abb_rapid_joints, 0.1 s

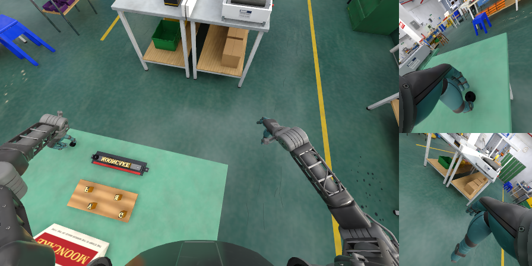R joints -4 50 -13 117 28 -63 33, 479 -329 900, 0 0 -100, 100 0 0, 96, tips 15 -12 123, 21 106 124, 4 106 125, -13 107 122. L joints 66 60 -107 43 -109 65 -65, 438 751 828, 0 0 -100, 45 -89 0, 35, tips 15 -22 124, 23 -72 126, 6 -73 125, -10 -41 66. Torso joints 426. Camera 216 0 1565, 36 0 -93, 0 -100 0
T_ROB_R: MoveAbsJ [-3.9,50.4,-12.7,117.4,28.5,-62.7,32.6], vmax, fine, tool0;
T_ROB_R: g_MoveTo 96.0;
T_ROB_R: Set_thumb [14.9,-12.0,123.1];
T_ROB_R: Set_index [21.1,105.6,124.2];
T_ROB_R: Set_middle [4.0,106.3,125.3];
T_ROB_R: Set_ring [-12.5,106.7,121.6];
T_ROB_L: MoveAbsJ [65.6,59.9,-107.3,42.9,-109.1,65.5,-64.5], vmax, fine, tool0;
T_ROB_L: g_MoveTo 35.3;
T_ROB_L: Set_thumb [14.9,-21.9,124.4];
T_ROB_L: Set_index [23.2,-71.7,125.5];
T_ROB_L: Set_middle [6.3,-72.7,125.0];
T_ROB_L: Set_ring [-10.0,-40.5,65.8];
Set_torso [426.5];

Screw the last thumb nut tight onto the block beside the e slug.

T_ROB_L: MoveAbsJ [63.6,57.6,-107.2,39.4,-108.4,63.9,-64.6], vmax, fine, tool0;
T_ROB_L: g_MoveTo 27.6;
T_ROB_L: Set_thumb [14.9,-25.9,124.4];
T_ROB_L: Set_index [23.2,-66.7,125.5];
T_ROB_L: Set_middle [6.3,-68.7,124.9];
T_ROB_L: Set_ring [-10.0,-40.5,65.3];
